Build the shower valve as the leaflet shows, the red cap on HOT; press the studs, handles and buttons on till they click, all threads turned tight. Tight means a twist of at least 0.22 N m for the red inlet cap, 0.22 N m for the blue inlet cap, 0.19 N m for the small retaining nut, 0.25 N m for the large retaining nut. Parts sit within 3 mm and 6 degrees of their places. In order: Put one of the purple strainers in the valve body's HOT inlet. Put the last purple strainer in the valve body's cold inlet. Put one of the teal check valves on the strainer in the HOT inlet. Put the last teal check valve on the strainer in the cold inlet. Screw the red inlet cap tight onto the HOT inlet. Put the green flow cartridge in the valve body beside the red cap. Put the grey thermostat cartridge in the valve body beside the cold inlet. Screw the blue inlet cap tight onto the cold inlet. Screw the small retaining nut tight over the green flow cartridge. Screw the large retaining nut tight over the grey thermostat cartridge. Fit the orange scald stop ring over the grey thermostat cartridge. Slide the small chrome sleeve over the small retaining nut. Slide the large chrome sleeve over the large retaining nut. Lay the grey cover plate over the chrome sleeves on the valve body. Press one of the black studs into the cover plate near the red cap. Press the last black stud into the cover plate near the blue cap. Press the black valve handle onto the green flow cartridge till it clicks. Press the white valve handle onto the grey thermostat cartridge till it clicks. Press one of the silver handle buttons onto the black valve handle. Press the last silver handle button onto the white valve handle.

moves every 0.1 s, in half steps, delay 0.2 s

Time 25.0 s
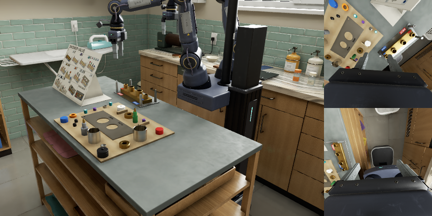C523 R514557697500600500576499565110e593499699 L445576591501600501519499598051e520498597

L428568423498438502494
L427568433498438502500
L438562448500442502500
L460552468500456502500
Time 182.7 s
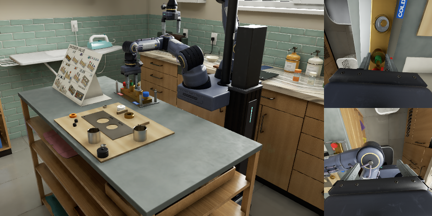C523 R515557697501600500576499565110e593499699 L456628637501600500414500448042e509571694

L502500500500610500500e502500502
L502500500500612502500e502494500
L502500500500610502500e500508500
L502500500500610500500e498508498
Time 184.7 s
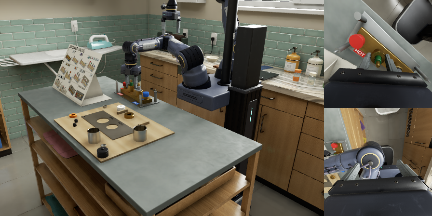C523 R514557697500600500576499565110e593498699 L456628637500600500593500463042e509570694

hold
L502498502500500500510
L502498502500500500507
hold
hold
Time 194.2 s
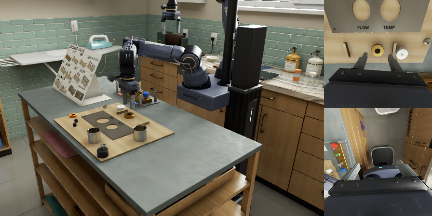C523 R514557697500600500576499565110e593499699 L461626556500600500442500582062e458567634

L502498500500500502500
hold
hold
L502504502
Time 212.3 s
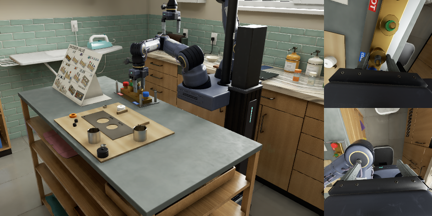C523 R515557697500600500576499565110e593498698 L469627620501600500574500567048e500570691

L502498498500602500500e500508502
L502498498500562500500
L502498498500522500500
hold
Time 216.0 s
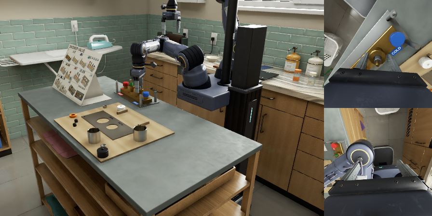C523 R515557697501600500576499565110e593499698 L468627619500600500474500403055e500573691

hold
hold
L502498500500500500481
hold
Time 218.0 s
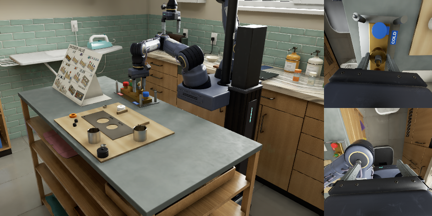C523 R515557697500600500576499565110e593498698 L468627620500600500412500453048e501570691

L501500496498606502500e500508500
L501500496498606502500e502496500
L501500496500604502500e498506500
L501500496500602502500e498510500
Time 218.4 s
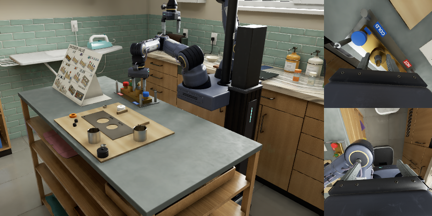C523 R515557697500600500576499565110e593498698 L469627620501600501404500528048e500570690

L501500496500606502500e500496500
L499500496500606502500e500502502
L499500496500604502500e498510500
L500500498500604502500
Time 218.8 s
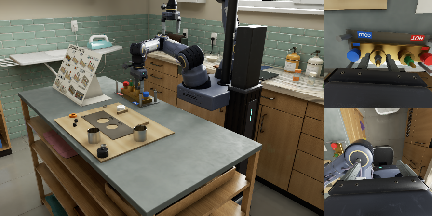C523 R515557697500600500576499565110e593498698 L469627620501600501452500588048e500570690

L500500498500604502500e502494500
L500500498500604502500e500510500
L500500498500604502500e500506500
L500500498500604502500e502490500
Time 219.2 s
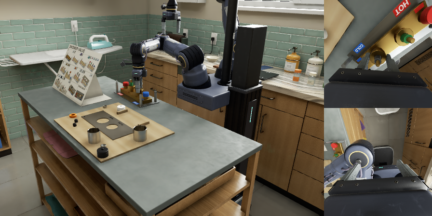C523 R515557697500600500576500565110e593498698 L469628620501600500527500596048e500570691

L500500498500604500500e500504500
L502500498500606500500e500504500
L502500498500604500500e500496498
L502500498500594500500e500504500
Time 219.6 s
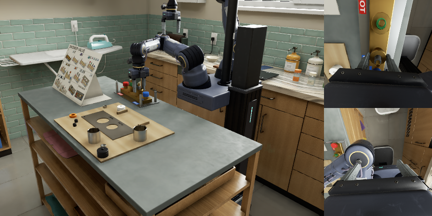C523 R515557697500600500576499565110e593498698 L469628620501600500587500549048e501571691

L502500498500560500500e498510498
L502500498500524500500
hold
hold
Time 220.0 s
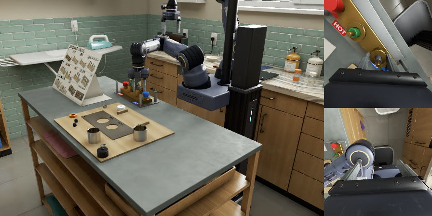C523 R515557697501600500576499565110e593499698 L468628620501600499599499487048e501571691

L502498500500500500500
hold
hold
hold
L502498500500500500510
L502498498500500500507
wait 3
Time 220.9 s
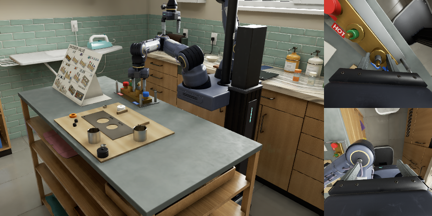C523 R515557697500600500576499565110e593498698 L468628620501600499599499485048e501571691

hold
L502500502500496500500
L502500502500464500500e500504498
L502498500500424500500e498514500
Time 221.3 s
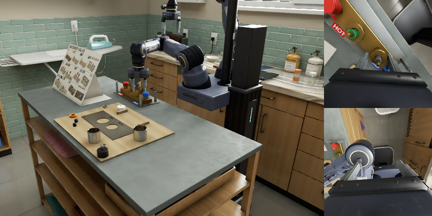C523 R514557697500600500576499565110e593498698 L468628619501600499599499485055e500571691

L502498498500402500500
L502500498500396500500e496514499
L502500500500394500500e498518500
L502498500500396500500e498518500
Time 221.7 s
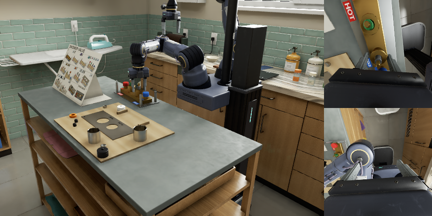C523 R514557697500600500576499565110e593498698 L468628619501600500591499541055e500572691

L502498500500398502500
L502498500500398502500e502482498
L504498499502396500500
L504498499502396500500
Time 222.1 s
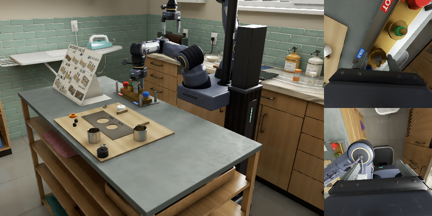C523 R514557697500600500576499565110e593498698 L468628619500600500537500593055e500575691

L502500500500396500500e500510500
L502500500500396500500
L502498500500396500500e500512500
L502498500502398500500e498518502
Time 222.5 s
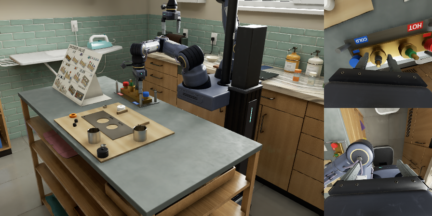C523 R514557697500600500576499565110e593498698 L468628619500600500461500592055e500573690

L502498500500396500500
L502498500500396500500e504478499
L502498500500394500500
L502498500500396500500e502494500
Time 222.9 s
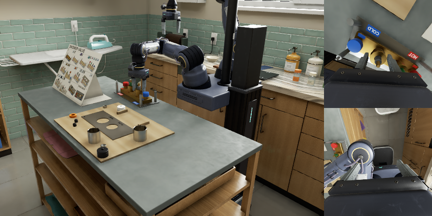C523 R514557697501600500576499565110e593499698 L468628619500600500408500539055e500576690

L502500500500396500500e500512500
L502500500500394502500e500518500
L502498500500398502500e500514498
L502498498500398500500e498512498
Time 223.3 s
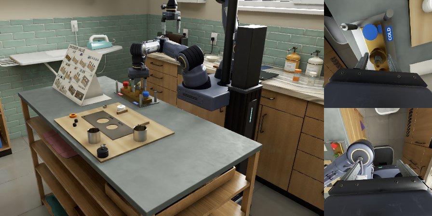C523 R515557697500600500576499565110e593499698 L468628620500600500404500471055e500574691

L502498500500396500500
L502498500500396500500e504482501
L504500499500394500500
L502498500500398500500
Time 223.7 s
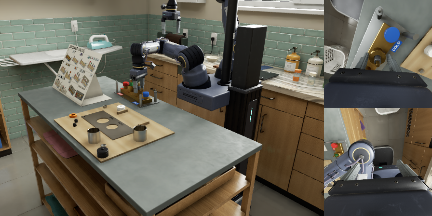C523 R514557697500600500576499565110e593498698 L468628619500600499460499409055e500576691

L502498500500432500500e500508500
hold
hold
L502498500500500502481
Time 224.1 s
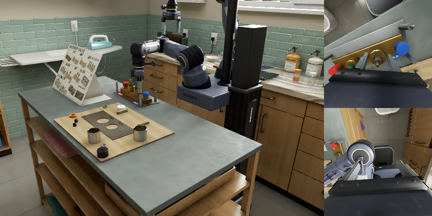C523 R515557697500600500576499565110e593499698 L468628619500600499518499402055e500574691

hold
L502498500500500500500
hold
hold
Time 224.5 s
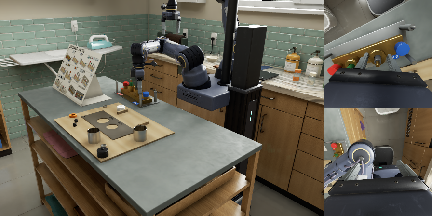C523 R515557697500600500576499565110e593499698 L468628619499600499519500402055e500574691

hold
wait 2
L504498497500544500500
L504500497500590500500e502486502
L504500497500606500500e500488498
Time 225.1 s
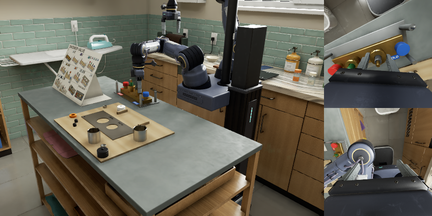C523 R514557697500600500576499565110e593499698 L468628620500600500519500402048e500574691

L504500497500608500500e500486498
L504500497500608500500e502486502
L504500497500610500500e500504502
L502500498500608502500e498504498
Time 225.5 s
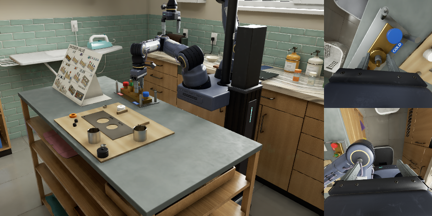C523 R515557697500600500576499565110e593498698 L468628620500600500449500414048e501571691

L501500496500610502500e498498500
L501500496498608500500e500496498
L501500496498608500500e500504500
L501500496498610502500e500506500
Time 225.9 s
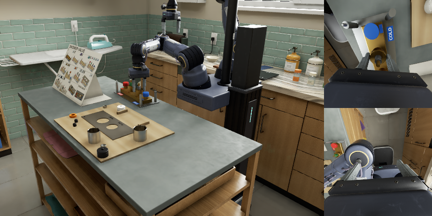C523 R515557697500600500576500565110e593499698 L468628620500600501402500478048e500570691

L501500496500608502500e498504500
L501500496500608502500e498506500
L501500496500608502500e500500502
L499500496500608502500e500492500
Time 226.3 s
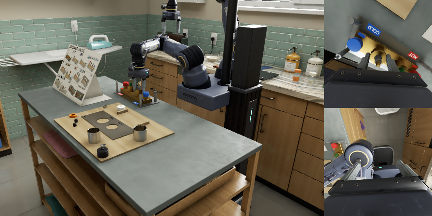C523 R515557697500600500576500565110e593498698 L469628620501600501417500555048e500570690

L499500496500610502500e500502502
L499500496500610502500e500506502
L500500498500608502500e502500502
L500500498500608502500e500502498
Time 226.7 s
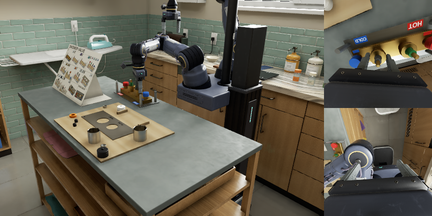C523 R515557697500600500576500565110e593499698 L469628620501600500482500598048e500570690

L500500498500608502500e500502498
L500498498500586502500e500496498
L500498498500564502500
L500498498500546500500e500496500
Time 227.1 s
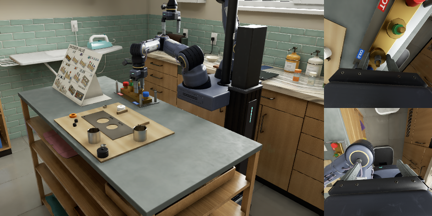C523 R515557697500600500576499565110e593499698 L469628620501600500558500581048e500571691

L500498498500530500500
L500498498500516500500
hold
L502498498500502500500
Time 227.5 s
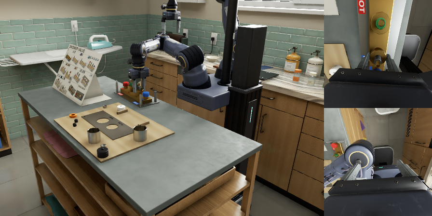C523 R515557697500600500576499565110e593498698 L469628620501600500583499555048e501570691

hold
hold
L500498498500522500500e498514500
L500498498500538500500e498514500
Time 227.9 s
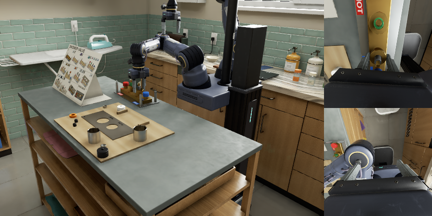C523 R514557697500600500576499565110e593498698 L469628620501600500585499553048e501569691

L500498498500528500500
L502498498500512500500
hold
hold
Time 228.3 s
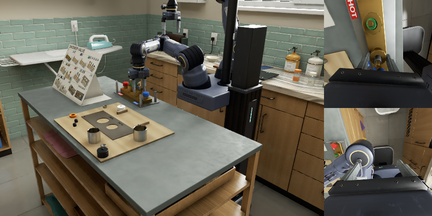C523 R515557697500600500576499565110e593499698 L469628620501600500593499537048e500571691

L502498498500514500500
L502498498500522500500e500504502
L500498500500516500500
L500498500
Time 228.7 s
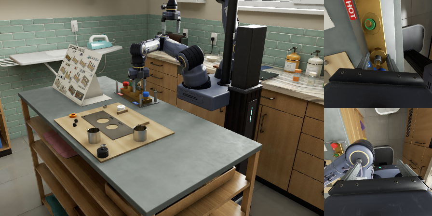C523 R515557697500600500576499565110e593499698 L469628619501600500594499533048e500570691

hold
hold
L500498500500516502500
L500498500500528502500
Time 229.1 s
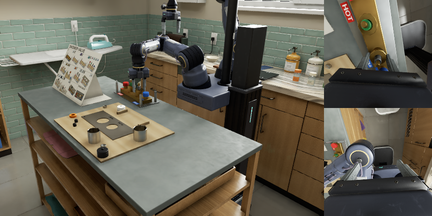C523 R515557697500600500576499565110e593498698 L469628619501600499596499527048e500571691

L502498500500522500500
hold
hold
R516496507 L502498498500502500510
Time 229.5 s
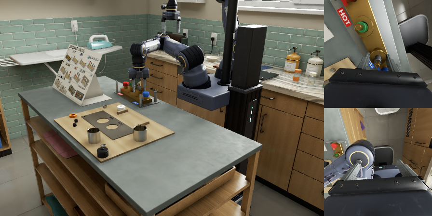C523 R515557697500600500576499565110e593498698 L469628620500600499599500515047e501570691

R531494517
R552490530
R568488541
R582486549
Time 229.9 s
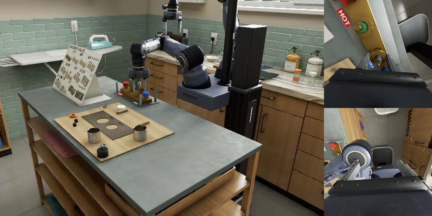C523 R517557699500600500576500565110e596498699 L469628620500600499599500514047e501570691

R589486554
R584486550 L502486500
R575488544 L502472500e502490500
R556490533 L502458500e501482496
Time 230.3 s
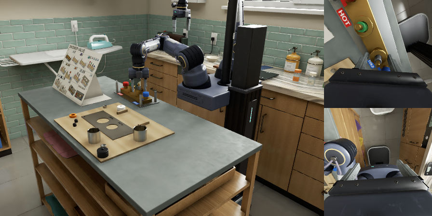C523 R534554709500600500576500565110e612496702 L468628619500600499599500514057e501570691

R536494522 L502448500e507454495
R518496509 L500446500e515432493
L502452498
L502468498
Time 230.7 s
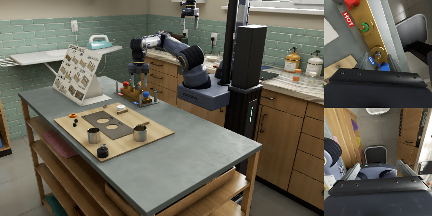C523 R546553717500600500576500565110e623496702 L469620619500600499599500514057e501564690

L502480500e510474496
hold
hold
hold
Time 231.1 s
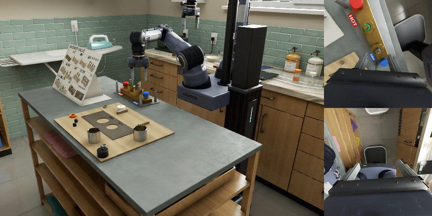C523 R547552717501600500576500565110e624496702 L468612620500600499599500514057e504555689

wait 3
R504498497 L500498498
hold
L502500498
hold
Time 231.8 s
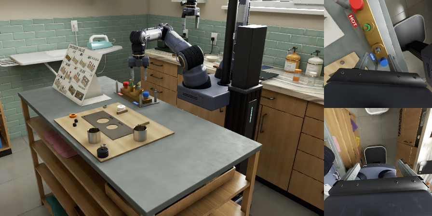C523 R547552717501600500576500565110e624496702 L468612620500600499599500514057e504554689

hold
hold
L502498498e514454489
Le528412477
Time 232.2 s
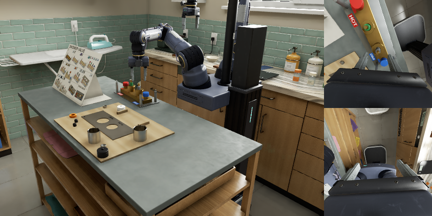C523 R547552717500600500576500565110e624496702 L468612619500600499599500514057e504554689

Le535396466
Le535398455
Le531406448
L502498500500500500500e530412442
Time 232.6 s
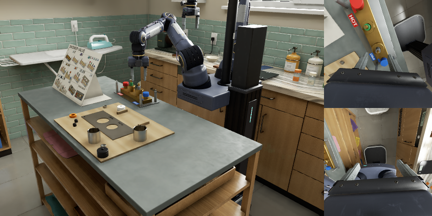C523 R547552717500600500576500565110e624496702 L469612619500600500599500514057e509539684

Le527416434
Le524426431
Le521434425
Le519442424
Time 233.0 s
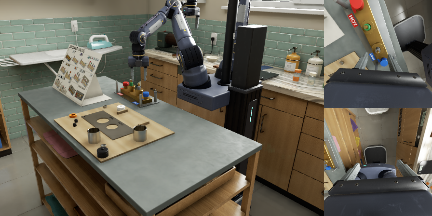C523 R547552717501600500576500565110e624496702 L469612619501600500599499514057e515519672

Le516446420
Le513454421
Le509462421
Le507468422
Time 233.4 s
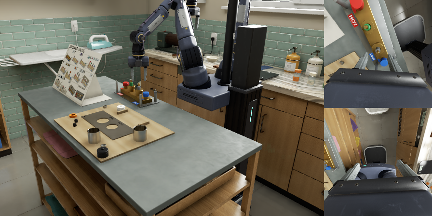C523 R547552717501600500576500565110e624496702 L468612619500600500599500513057e519505655

Le505476424
Le504484440
hold
hold
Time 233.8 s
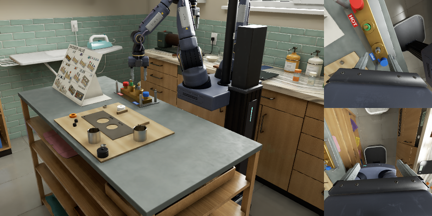C523 R547552717501600500576500565110e624496702 L468612619500600500599500513057e521498638

L497492494
L490488488500498500500
L471492473500488500500
L452498458502474500500
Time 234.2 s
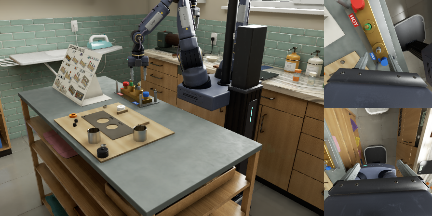C523 R547552717501600500576500565110e624496702 L468611619500600500599500514057e521497634

L437504444502458502500
L430508439502446502500
L430510439502442502500e420536508
L433510441502444502497e423542511
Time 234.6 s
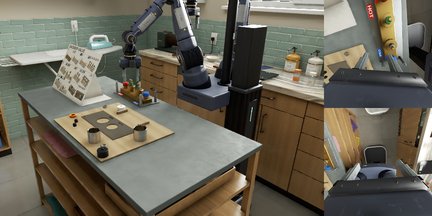C523 R547552717500600500576500565110e624496702 L456611609500600501593500537057e512499632

L433510441503444504500e424546507
L430512437503442504496
L430512437501444504500
L433510441501444504500
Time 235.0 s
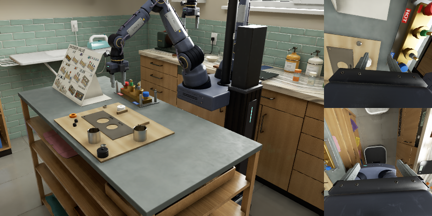C523 R547552717500600500576500565110e624496702 L441614596499600502569499572053e495508633

L431510441501442504500e434562491
L430510439501442504497e434566485
L430510439501444504500e439566478
L430510439501444504500e444568469
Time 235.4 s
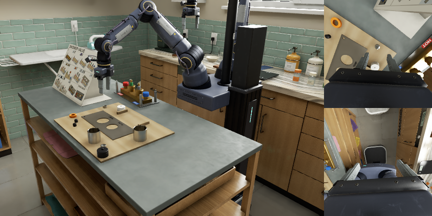C523 R547552717500600500576500565110e624496702 L425617583496600502532500595050e479521632

L432510439499444504500e451568464
L432510439499444504500e456570457
L432510439499444504500e460572448
L432514439499444504497e467574441
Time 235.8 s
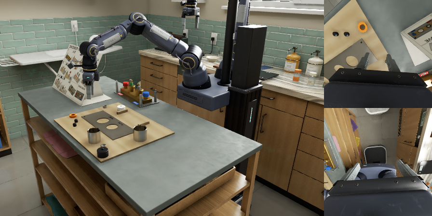C523 R547552717500600500576500565110e624496702 L410619570494600499490500600050e467536625

L437520444499442504500e475574437
L447522454499446504500e483568440
L469522471499466504500e491548463
L490520488
